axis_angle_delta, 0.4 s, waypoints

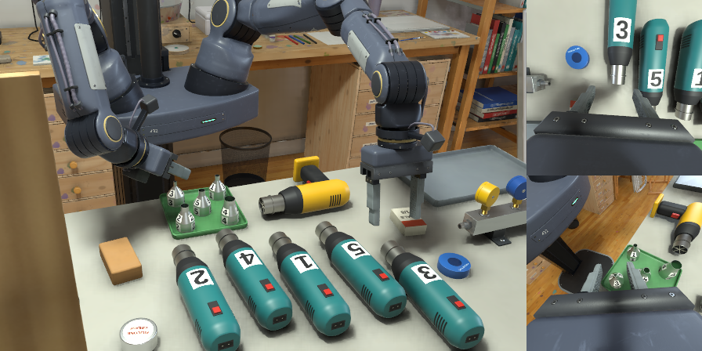R 385 -118 82, -33 71 -62, 91 42 0, 45. L 723 145 89, 23 -6 -97, -23 -97 0, 69. Camera 1245 -460 574, -74 47 -48, 52 85 4

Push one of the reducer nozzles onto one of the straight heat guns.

right position: 0.0 0.0 0.0
left position: 1.2 -0.3 1.1; rotation: -0.05 -1.00 0.00 8.0; gripper: 6.2
